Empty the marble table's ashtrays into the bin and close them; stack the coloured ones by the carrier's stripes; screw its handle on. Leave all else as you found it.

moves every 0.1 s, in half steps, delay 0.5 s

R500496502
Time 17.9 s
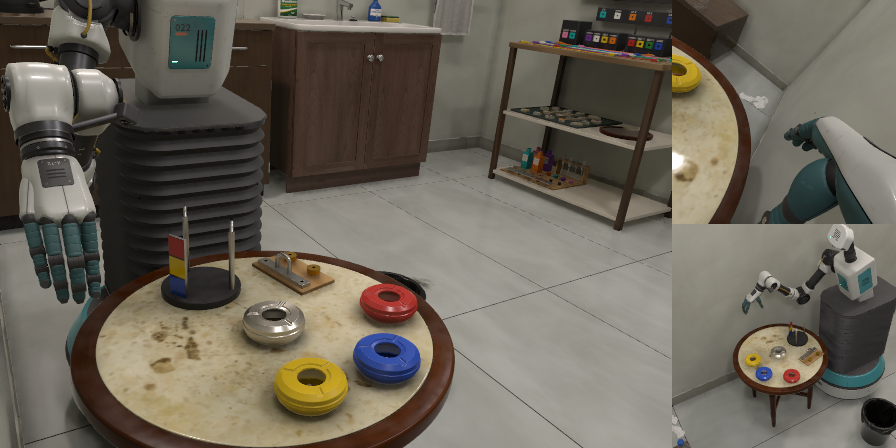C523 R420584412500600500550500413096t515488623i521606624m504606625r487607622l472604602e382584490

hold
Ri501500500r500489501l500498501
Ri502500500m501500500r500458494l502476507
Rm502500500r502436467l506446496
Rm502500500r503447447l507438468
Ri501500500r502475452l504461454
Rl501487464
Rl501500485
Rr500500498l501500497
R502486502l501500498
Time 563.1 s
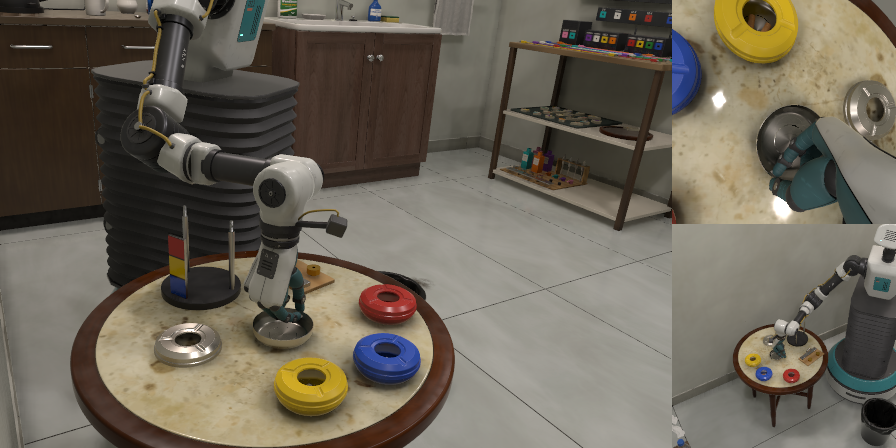C523 R485625458532583546453556432000t515535624i519549623m507545563r490542556l478542551e418567507

R498492502t500501499i498506502m499499509r500498508l501499505
R498488500t500498500i498511502m499501508r500498505l500498504
R498484500i498512503m500500506l500499503
R498484500t500497500i497508501m500499504r500500502
R498486500t500499500i499502500m500500501r500500502l500500502
R498488500i499499500m500500501
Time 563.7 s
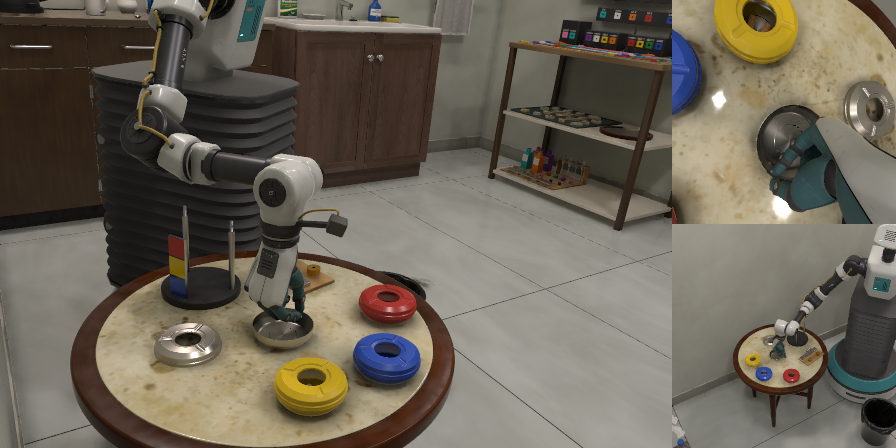C523 R485625458532583546453556432000t515535624i519550623m507544565r490542558l478541552e418567507

Ri500499500r500500502
Rm500499501r500500502l501500502
hold
hold
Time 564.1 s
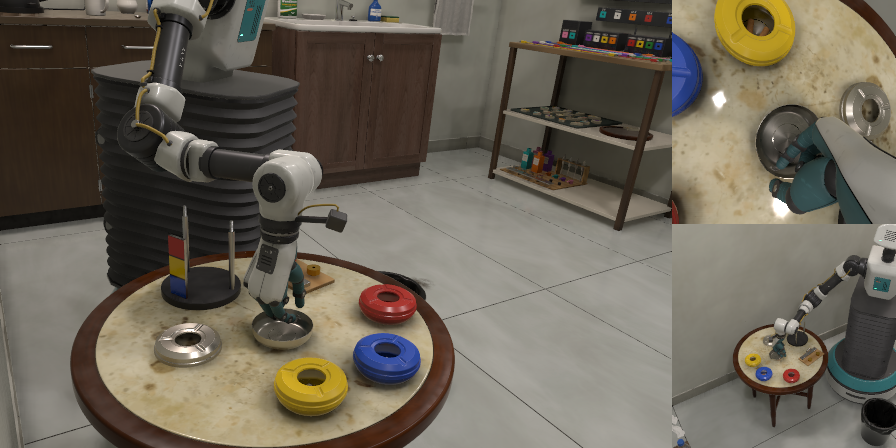C523 R485623458532583546453556432004t515533624i516562626m506544573r490541562l478540556e417566506

R500498500506494498500l500499501
R502502500514488496500
R504504500514486494500
R502506502512488494500
R500506502
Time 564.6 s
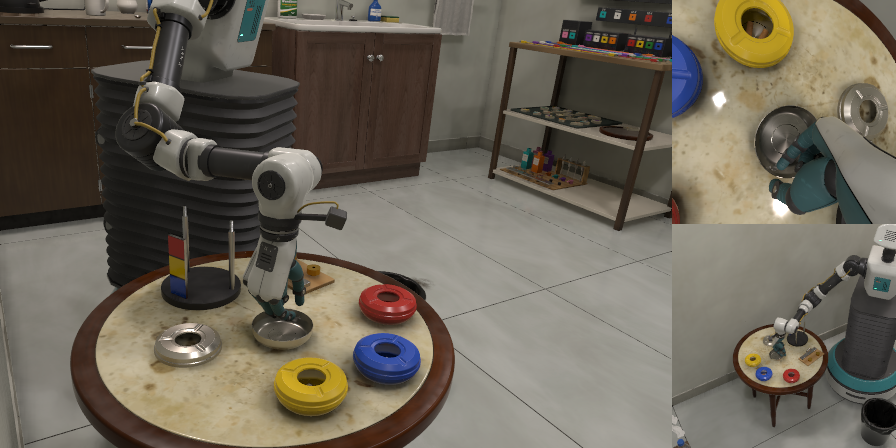C523 R484622458532583546453556432004t515533624i516561625m506543574r490541566l479540559e417566505

R498504502502498500500
hold
R500498502
hold
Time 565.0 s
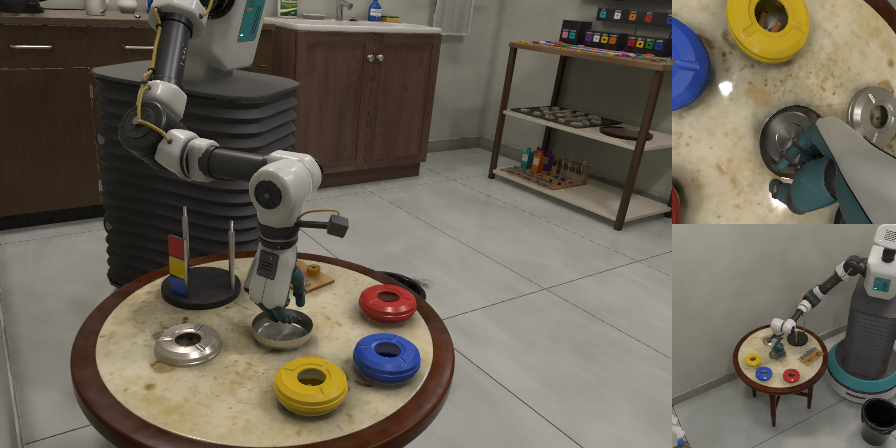C523 R485623458530578555460563434004t515533624i516561625m506543574r490541566l478539560e419565504

hold
hold
R498498502t500502500i500498500
R498500504t501508498i501492498m500500498r500500499l501501499
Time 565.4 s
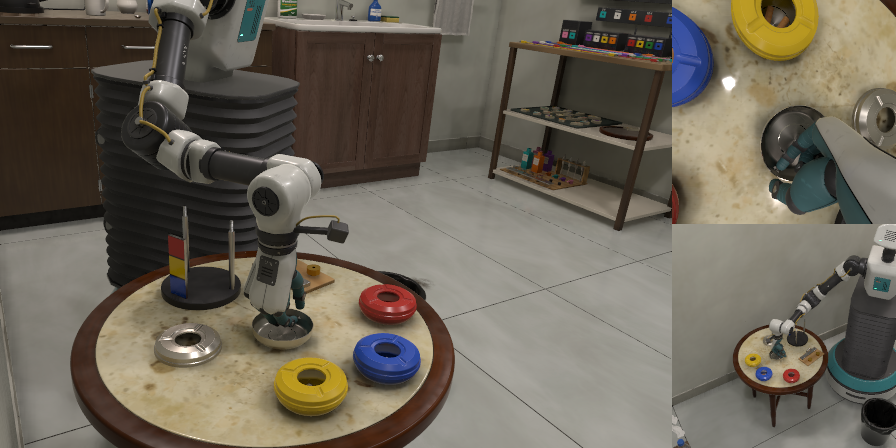C523 R485624458530576557461565434004t515533624i516560625m506543574r490541566l478539560e420565504

Rt501515495i502485495m500500497r500500497l501500497
Rt501516495i502486495m500500497
R500498502t502514495i502490496m500500497r500500497l501500497
Rt501513496i501493497m500500497r500500497l501500497
Rt501511496i501495498m500500497
Rt501510497i500496499m500500497r500500497l500500498
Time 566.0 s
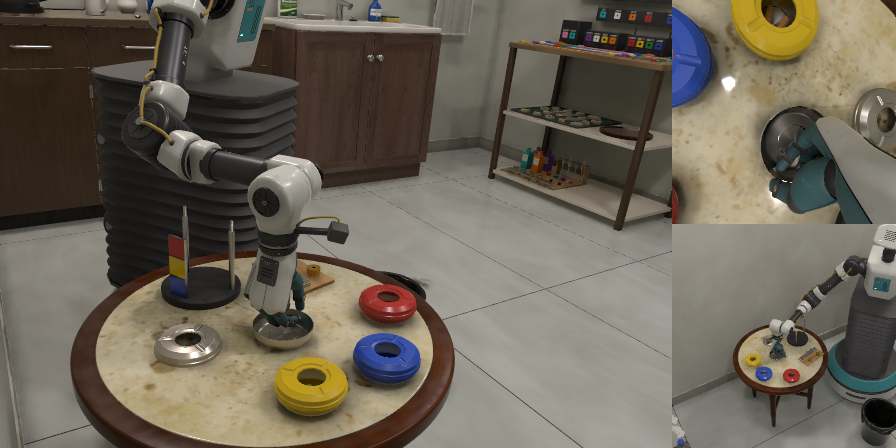C523 R485624458530576557461565434001t515534624i516558625m506543574r490541566l479539559e420565504

Rt501509498i500498500m500500497r500500497l500500498
R498496502t501508498i500499500m500500498r499500498
R498494502t501504499i500503501m500500502r500500502l500500502
R498490500t501499500i499508502r500500506l500501504
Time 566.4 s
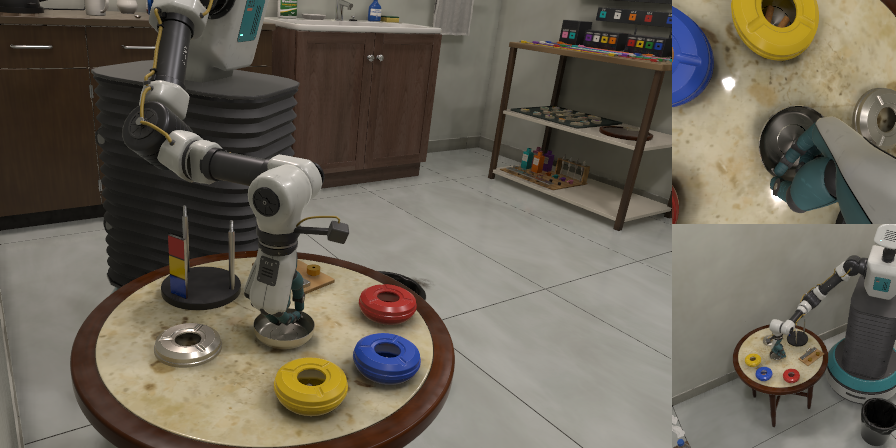C523 R485624458530576557461564434000t515536624i517551623m506544570r490541562l479539556e420565504

R498486498t500497500i498509501m500500507r500500506l500500505
R496482498i498508501
R496480498i499503500m500499503r500500502
R496482498m500500502l500500502
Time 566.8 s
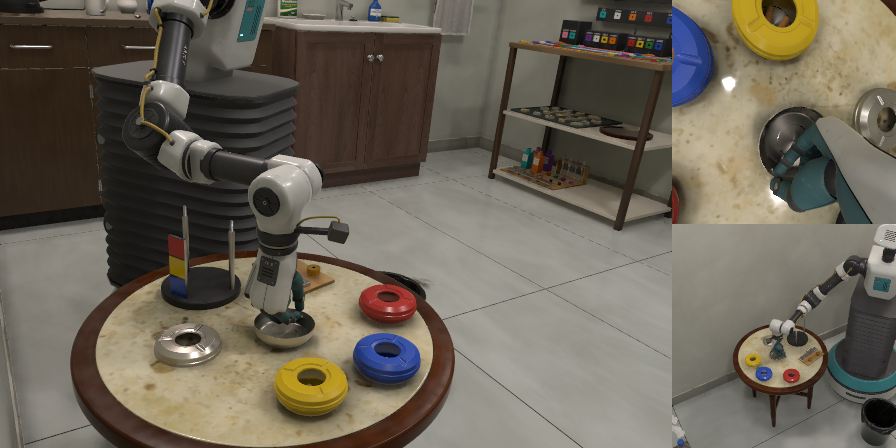C523 R485624458530576557461565434000t515536624i517551624m506544567r490540559l479539553e420565504

R498484498m500500501r500500501
R498486500
hold
hold
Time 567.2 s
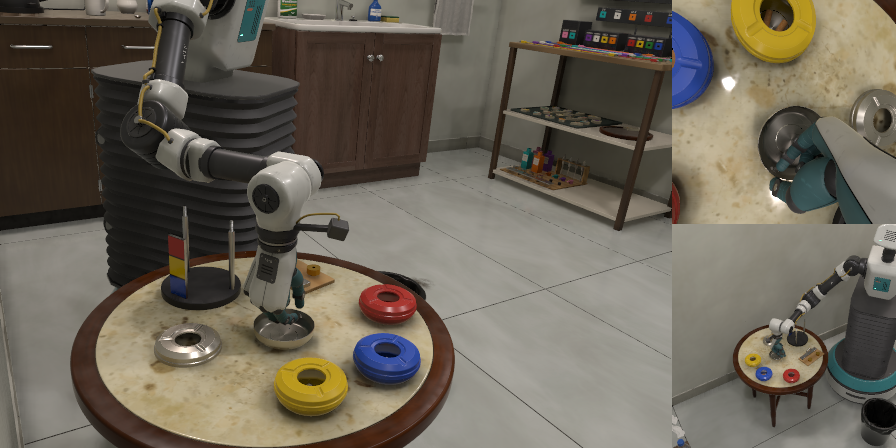C523 R485622458530576557461565434003t515534624i516560625m506544573r490540565l479539558e419564503

hold
R502504504498496502500
R504512508496492504500
R504514510496494504500
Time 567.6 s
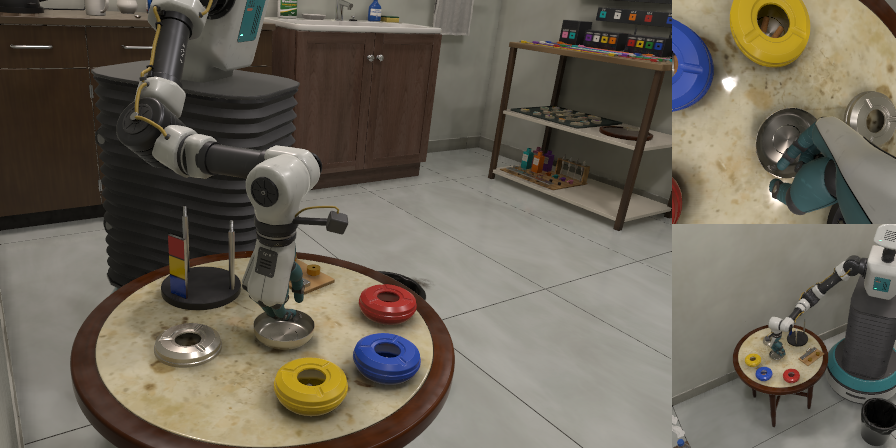C523 R484620457530576557461565434004t515533624i516561625m506543574r490540566l479539560e418563502

R502512506
R500510504498498500500
R500508504
hold
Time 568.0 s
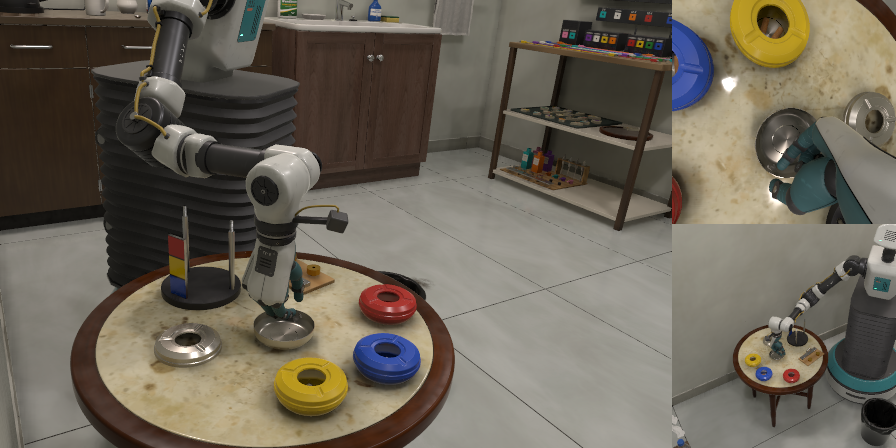C523 R484620457529577557462564434004t515533624i516561625m506543574r490540566l479539560e419563502

hold
Ri500501501
hold
Ri500502501
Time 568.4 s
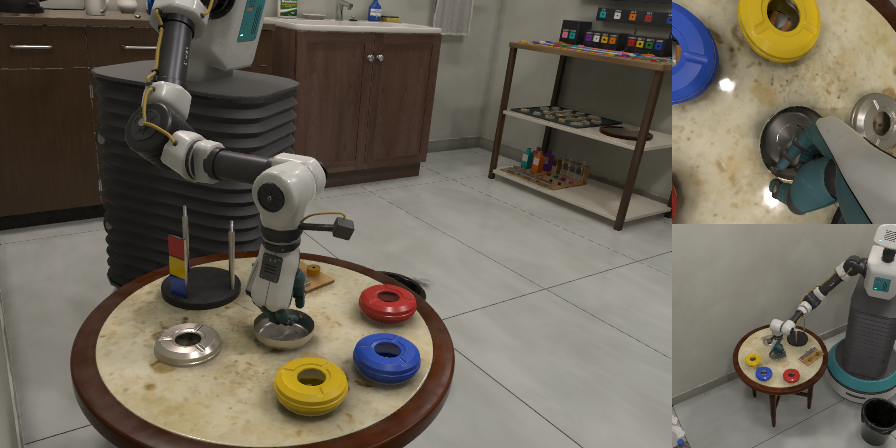C523 R485624458526578557463562431004t515533624i516561625m506543574r490540566l479539560e421565504

Rt500503500i500498500
R500498504t500504500i500496500
R500500504
Rt501500500i500498500
Rt501509498i501493498m500500499r500500499l500500499
Rt502517495i503486495m500500497r500500497l500500497
Rt502523492i503481492l501500497
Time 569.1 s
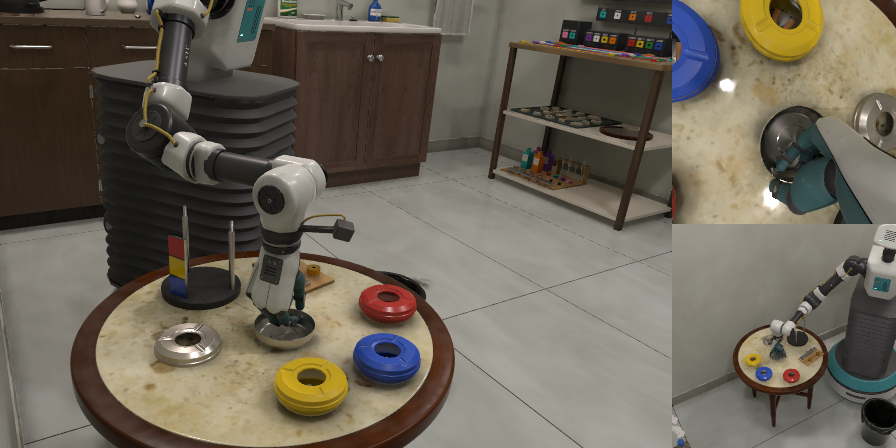C523 R485624458525578557463562431003t515533624i516559625m506543575r490540566l479539560e421566505

Rm500500497r500500497
Rt502522492m500500497r500500497l501501497
Rm500500497
R498498502t502521492l500500498
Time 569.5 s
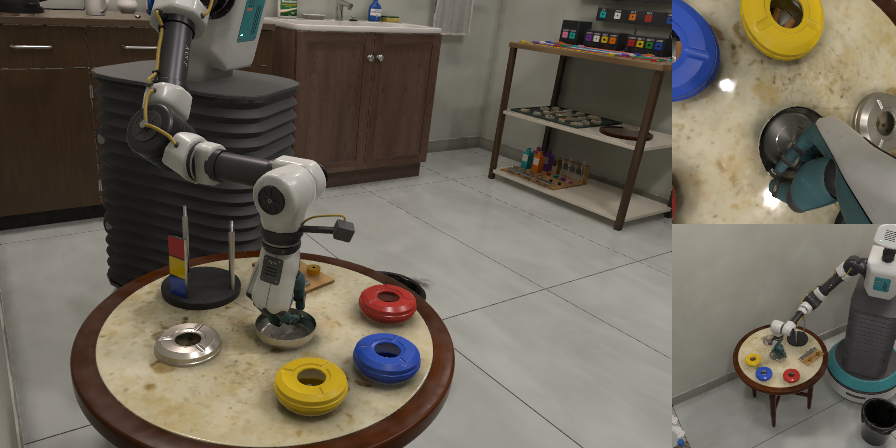C523 R485625458525578557463562431001t515533625i516556625m506543574r490540566l479539560e422566505

R498494500t502514495i501495497m500500501r500500501l501500501
R498490500t501504499i499506501m500500504r499501503l501499503
R498486500t500498500i498511502m500500505r500500504l500498503
R496482498i498510502r500501503l500499502
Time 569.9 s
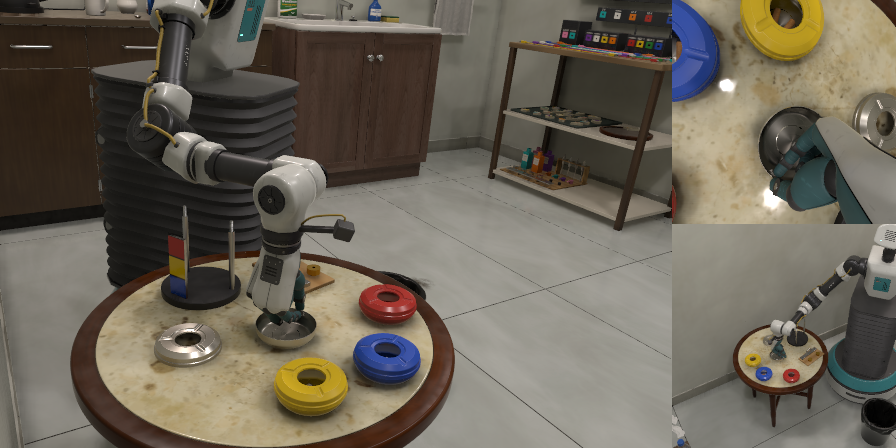C523 R485624458526578557463562431000t515535625i517550624m506544571r490540563l479539557e422566505

R496482498t500496500i499508501r500500502l500500502
R498482498i500502500r500500502
R498484498
R498484498l500500501
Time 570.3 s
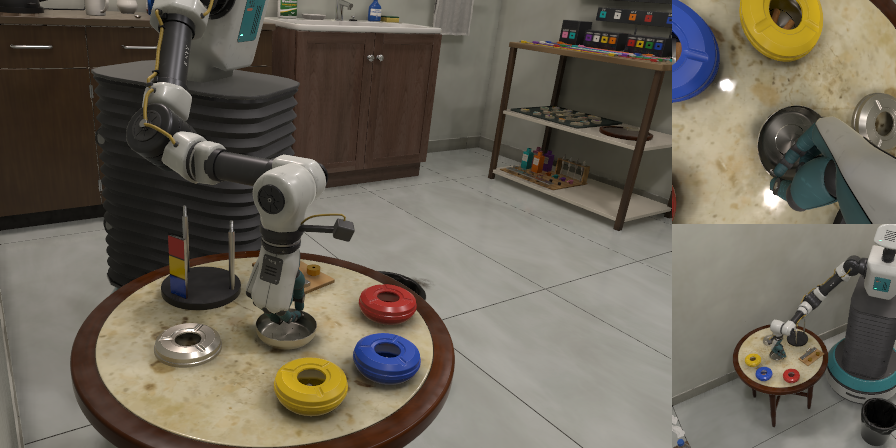C523 R485624458525578557463562431000t515536624i517552624m506544570r490540562l480540556e421566505

hold
hold
hold
R502504504502490496500
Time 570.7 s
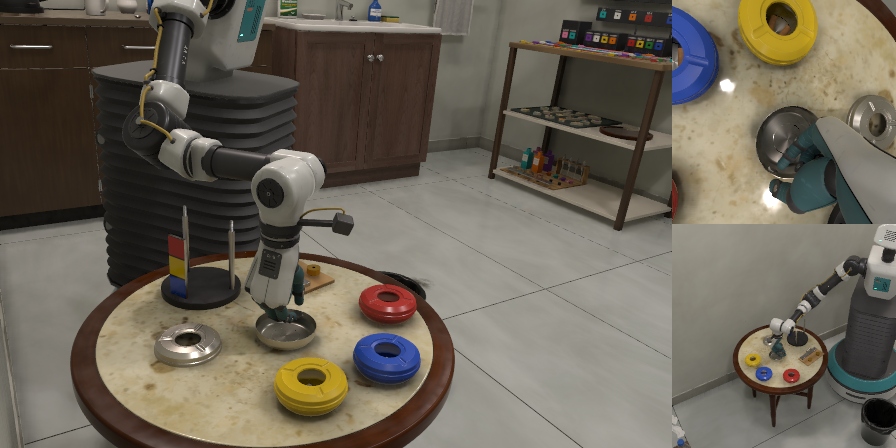C523 R485621458525578557463562431005t515533624i515562625m507544574r490540565l479539559e420564503

R502510504506482492500
R502512504504486494500
R502510504502494498500
R502510506500498498500
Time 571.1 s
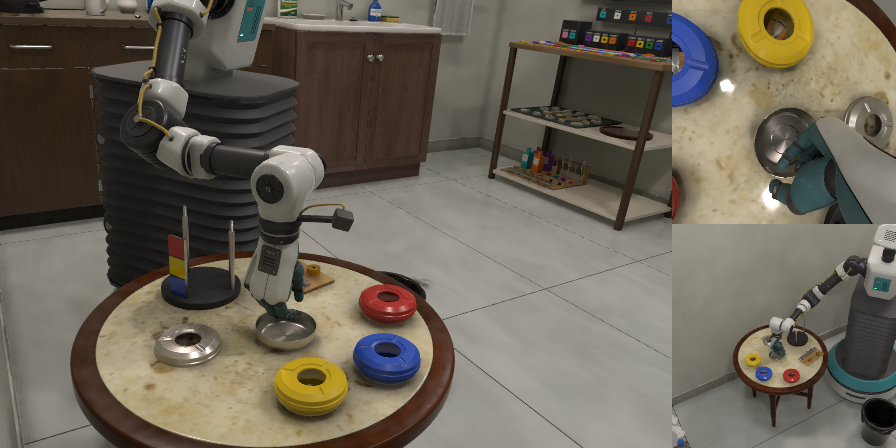C523 R484620457525578557463562431005t515533624i516561625m507544574r490540566l479539560e420564503

R500508506
hold
hold
hold
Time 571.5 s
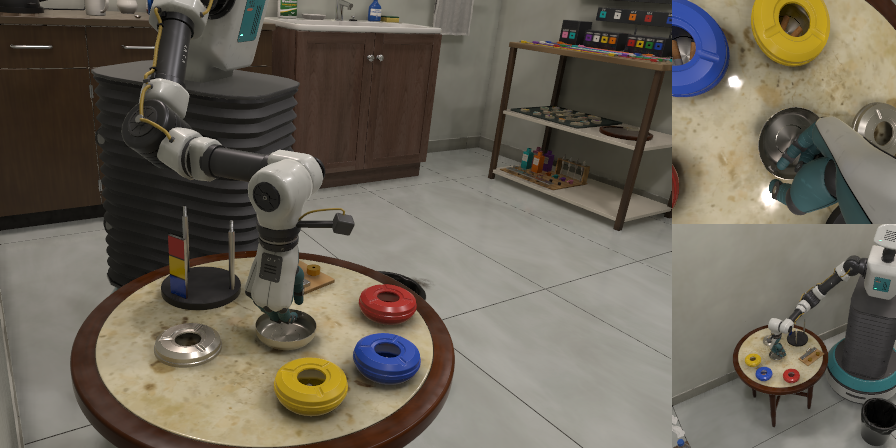C523 R485622457523576561471565430005t515533624i516561625m507544574r490540566l479539560e421564503

R500498504t500504500i500497500
R500500504
Rt500504500i500497500
hold
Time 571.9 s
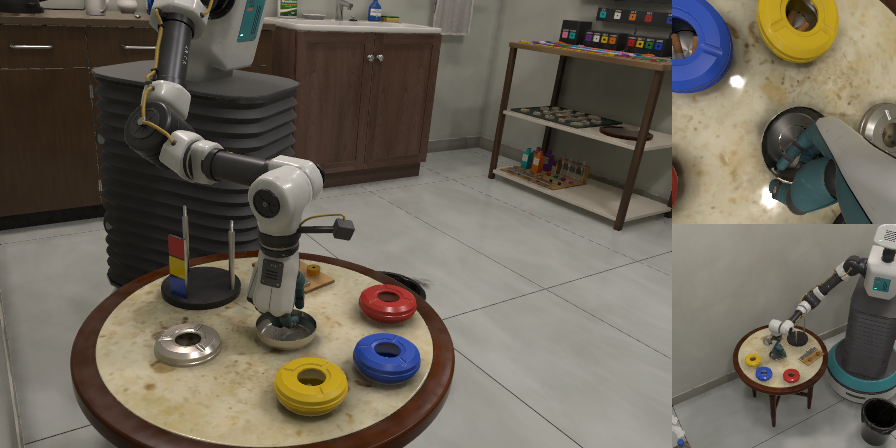C523 R485624458523576561472565430004t515533624i516560625m507544574r490540566l479539560e421565503

Rt501511496i501492497m500500498r500500498l500501498
Rt502518493i502485494m500500497r500500497l501500497
Rt502520492i503484493m500500497
Rt502520493i502486494m500500497r500500497l501500497
Ri502488495m500500497r500500497
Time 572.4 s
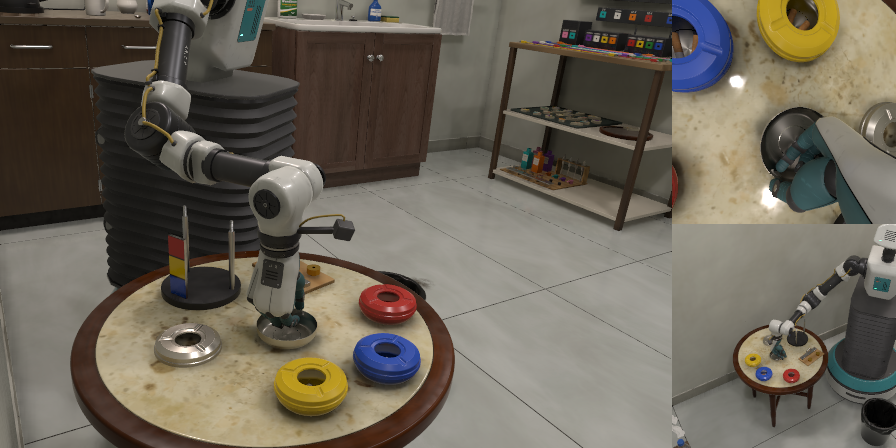C523 R485624458523576561472565430002t515534625i516558625m507544574r490540566l479539560e421565504

R498496500t502517494i502490496m500500498
R498492500t501510497i500498499m500500501r500500501l500500501
R498488500t501500500i499507502
R498486500t500497500i498509502m500500502
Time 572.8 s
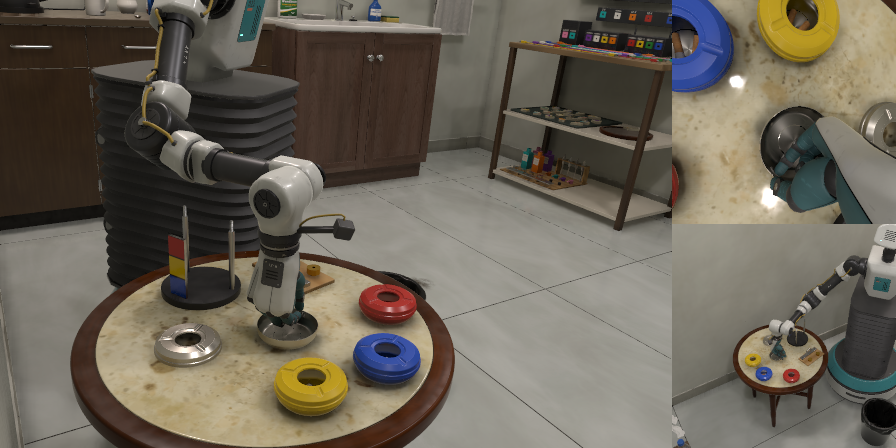C523 R485624459523576561472565430000t515536624i517551623m507544571r491540564l479539557e421565504

R496484498t500495500i498510502m500500502r499500502l500500502
R496482498i499506501m500500502
R498480498i500502500m500500502r500500502
R498482498m500500502r500500502l500500502
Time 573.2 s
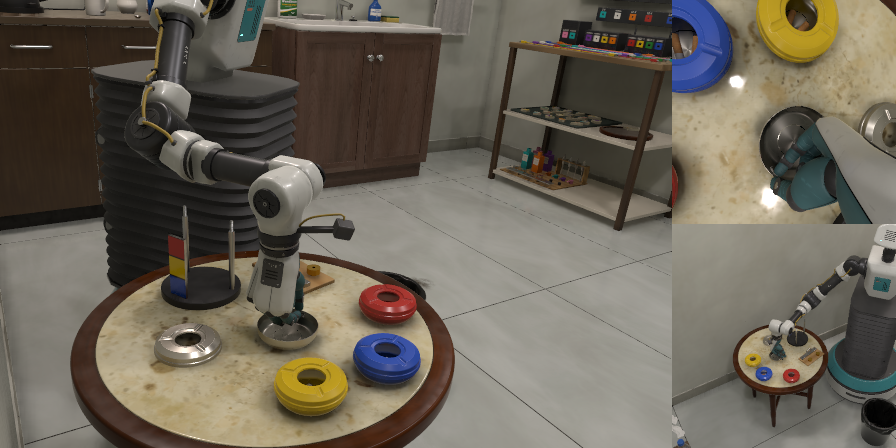C523 R485624458523576561472565430000t515536624i517551623m507544569r491540562l479539555e421565504

R498486498
hold
hold
hold
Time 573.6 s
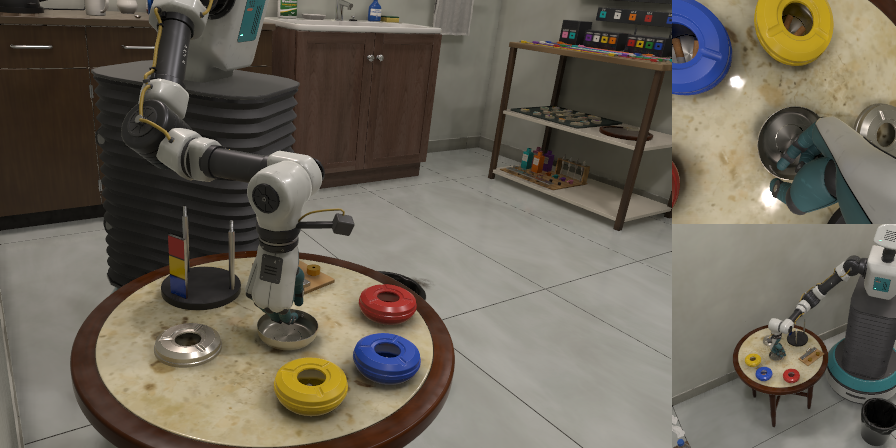C523 R485622458523576561472565430004t515533624i515561625m507544572r490540564l479539558e420564502

R502502504498502504500
R504508508496506506500
R504510510
R502510508498502502500
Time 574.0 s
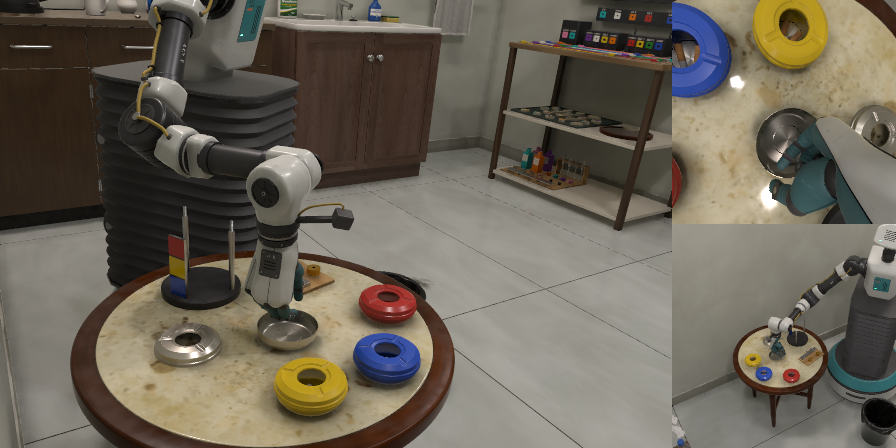C523 R485620457523576561472565430005t515533624i516561625m507544574r490540566l479539559e419563501

R500510506
R500506506
R500502504
hold
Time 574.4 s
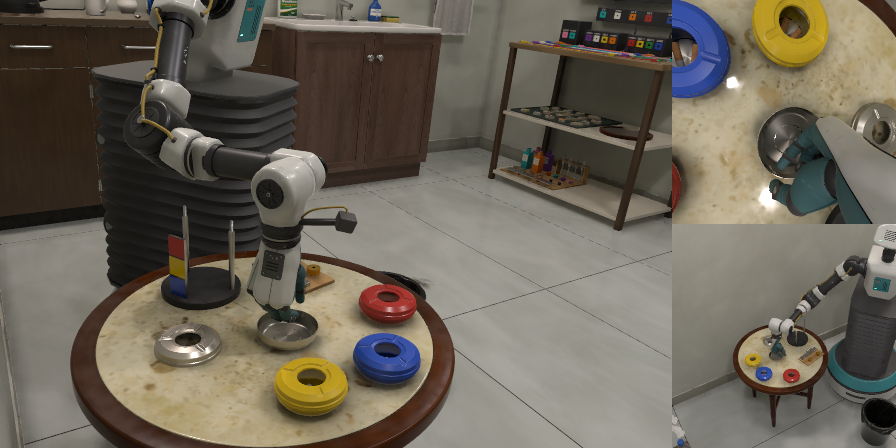C523 R485621458523577559468564430005t515533624i516561625m507544574r490540566l479539560e421564503

Rt500500501
hold
hold
Rt500506500i500497501
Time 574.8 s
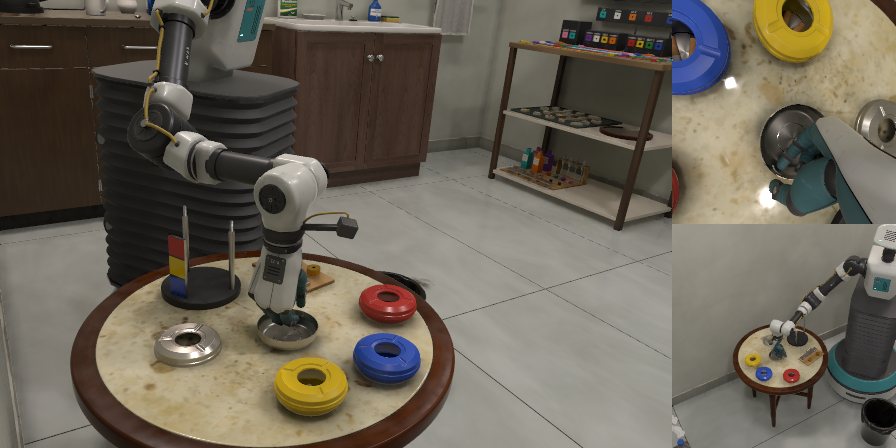C523 R486624459523577559468563429005t515533624i516561625m507544574r490540566l479539560e422565504

R500498502
Rt500506499i500496500
Rt501502500i501493500
Rt501501500
Ri501493499
Rt501511497i502490496r500500499l500500499
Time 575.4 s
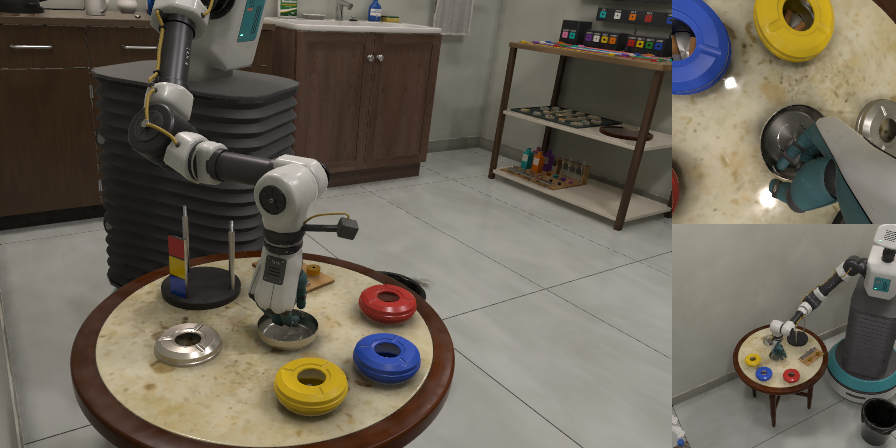C523 R486624459523577559468563429002t515535625i516560626m507544574r490540566l479539560e422566505

Rt502520494i503484493m500500497r500500497l500500497
Rt502525490i504479490l501500497
R498496504498500502500t503530487i504474487m500500497r500500497
R498494504492500504500t503531486i504473486m500500497r500500497l501501498
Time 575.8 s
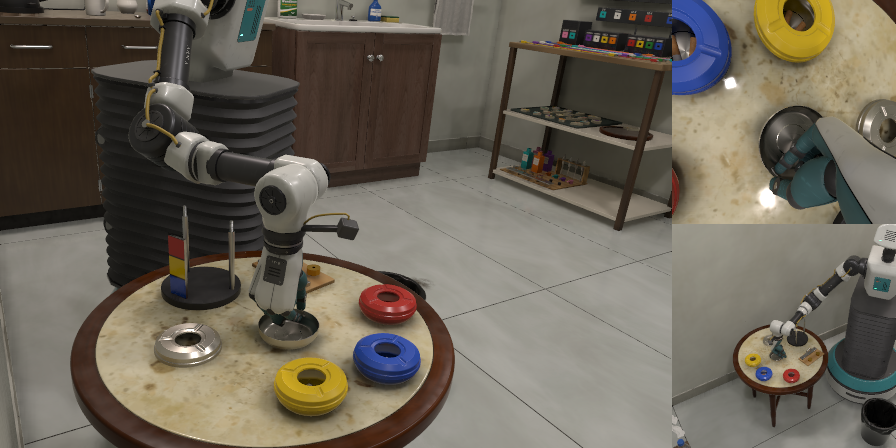C523 R486624459523578559468563429000t515535625i516555627m507544574r490540566l479539560e423566505

R500494504488500504500t504531486i505473486m500500497l501501498
R500494504486500504500m500500497r500500497l500500498
R500494504486500504500m500500497r500500497l500500498
R500492504486500504500m500500497l500500498
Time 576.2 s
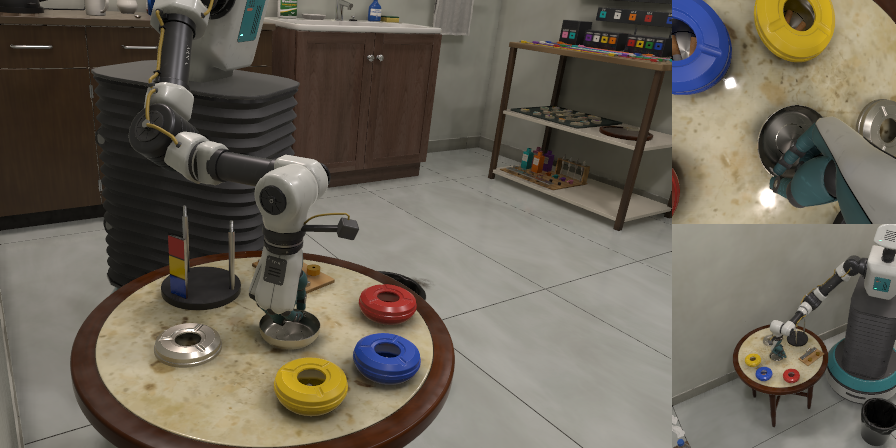C523 R486624459523578559468563429000t515537625i517552625m507544571r490540564l479539557e423566505

R500494504490500504500t503523491i504480491m500500497r500501497l500501498
Rt502515495i502488495m500500497l500501498
hold
Rm500501498r500501499l500501499
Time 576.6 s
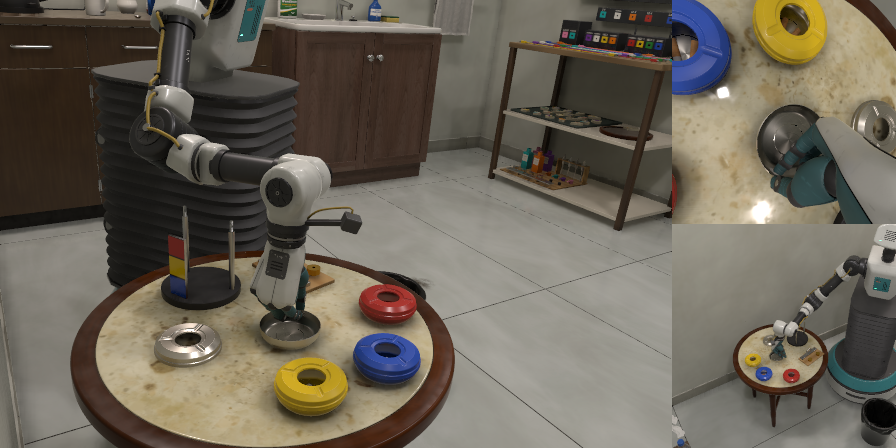C523 R486624459520583552466555424000t515538625i517552625m507544568r490540561l479540555e422567507

Ri502487495l500501499
Rr499501499
Rr499501499
hold
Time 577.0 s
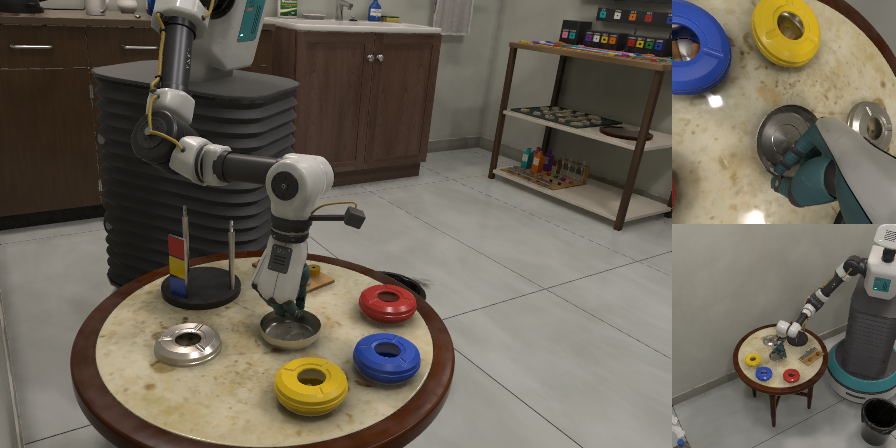C523 R486624459518586547465550421000t514538625i517552625m507544564r490541557l478541552e422569509

Rr500502499
hold
hold
hold
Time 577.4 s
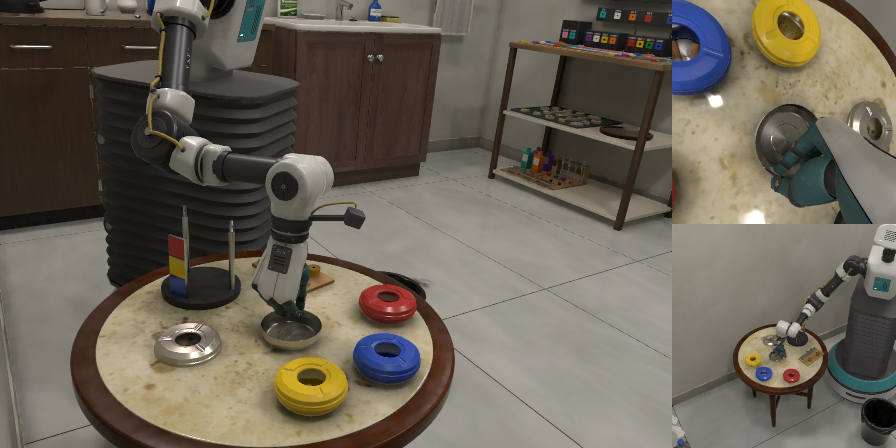C523 R486624459518586547465550421000t514538625i516553626m507545563r490542556l478542551e422569509

hold
hold
hold
hold
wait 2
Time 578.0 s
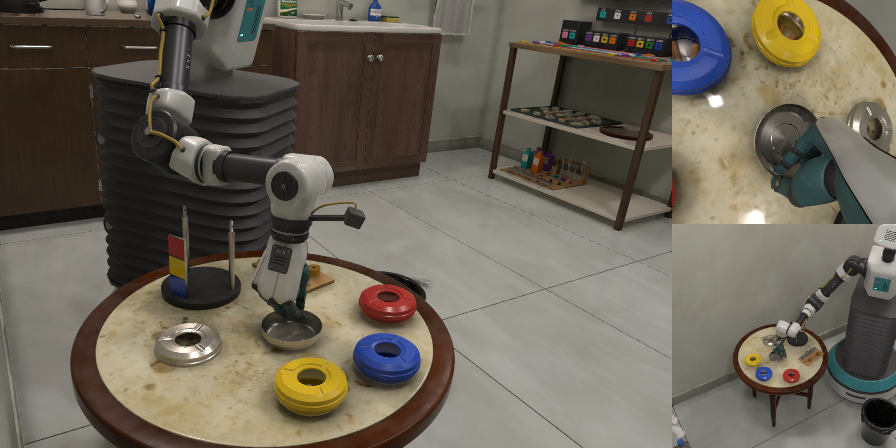C523 R486624459518586547465550421000t514538625i516553626m507545563r490543556l478542551e422569509

hold
hold
hold
hold
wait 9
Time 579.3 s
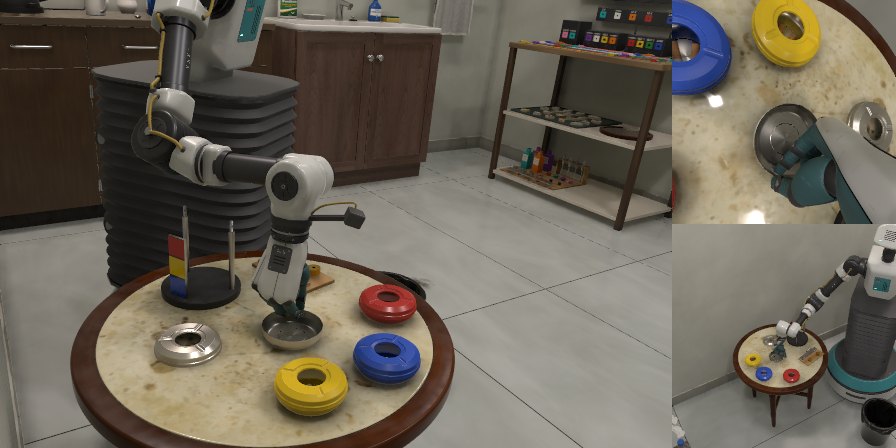C523 R486624459518586547465550421000t514538625i516552626m507545563r490543556l478542551e422569509

hold
hold
hold
hold
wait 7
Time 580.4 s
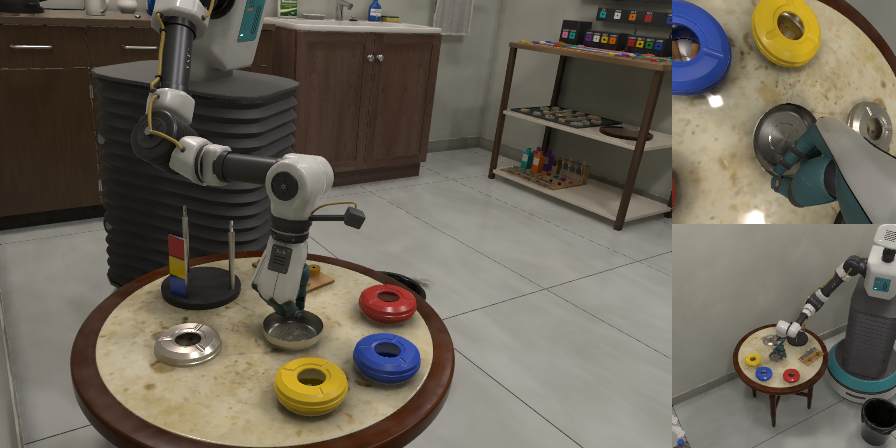C523 R486624459518586547465550421000t514538625i516552626m507545563r490543556l478542551e422569509

hold
hold
hold
hold
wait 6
